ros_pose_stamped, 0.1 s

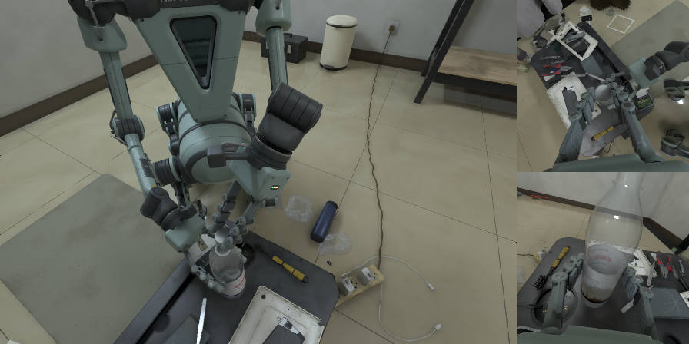R 611 -31 351, 74 60 -30, 63 -78 0, 65. L 606 -20 512, 18 -53 -83, -94 -34 1, 30. Camera 836 -11 892, -68 16 -72, 25 97 -2
right_pose: {position: {x: 0.6106, y: -0.0311, z: 0.3506}, orientation: {x: -0.762, y: -0.269, z: -0.556, w: 0.196}}
right_gripper: {position: 0.0652}
left_pose: {position: {x: 0.6064, y: -0.0202, z: 0.5122}, orientation: {x: 0.783, y: -0.549, z: 0.237, w: 0.171}}
left_gripper: {position: 0.0301}

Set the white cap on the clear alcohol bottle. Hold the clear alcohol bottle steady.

right_pose: {position: {x: 0.6106, y: -0.0310, z: 0.3503}, orientation: {x: -0.762, y: -0.269, z: -0.556, w: 0.196}}
right_gripper: {position: 0.0620}
left_pose: {position: {x: 0.6093, y: -0.0263, z: 0.5092}, orientation: {x: 0.783, y: -0.549, z: 0.239, w: 0.170}}
left_gripper: {position: 0.0004}
